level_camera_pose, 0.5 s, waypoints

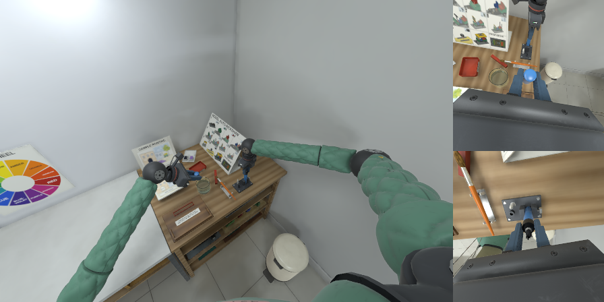R 123 802 673, 0 100 -1, 75 0 67, 24. L -138 628 501, 66 62 42, 54 0 -84, 21. Base. Camera 930, 0 68 73, 100 0 0
R531700418500600499575500567024 L465657375566562542554500416021 B500500500

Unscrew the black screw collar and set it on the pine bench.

R531700418500600500569500572039 L465657375566562542554500416012
